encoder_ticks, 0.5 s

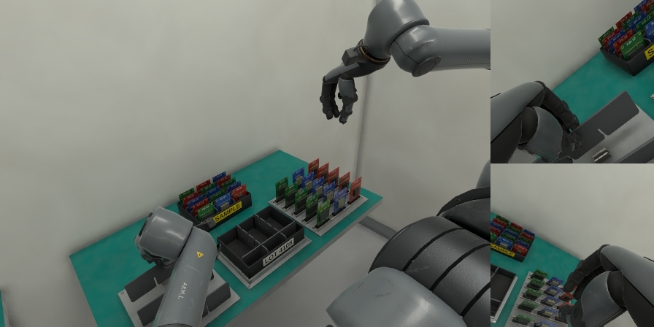R joints 79 56 -56 130 64 -98 86, 504 -33 366, 0 0 -100, 100 0 0, 17, tips 17 30 124, 25 64 125, 6 64 124, -13 40 67. L joints -4 67 -15 115 28 -55 54, 540 408 102, 8 2 -100, -97 -24 -8, 0, tips 16 -41 123, 24 -54 124, 6 -53 125, -13 -40 61. Torso joints 692. Camera 1 404 643, 79 -32 -52, -42 -90 -9
2949,2688,1408,3531,2773,937,3024,17,17,30,124,25,64,125,6,64,124,-13,40,67,2000,2806,1875,3360,2361,1418,2666,0,16,-41,123,24,-54,124,6,-53,125,-13,-40,61,692

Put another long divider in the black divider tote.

2949,2688,1409,3532,2773,936,3025,18,17,30,123,25,64,125,6,63,125,-13,40,67,2121,2744,1762,3454,2277,1248,2756,0,21,-73,106,23,-38,117,6,-37,115,-13,-41,58,691
